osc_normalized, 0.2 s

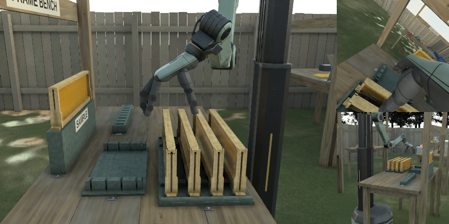R 283 564 234, 0 0 -100, 99 14 0, 115, tips 19 -13 147, 27 121 150, 5 126 149, -16 126 145. Base. Camera 210 1367 440, 9 -96 -26, -100 -10 0

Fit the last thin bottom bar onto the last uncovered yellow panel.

done
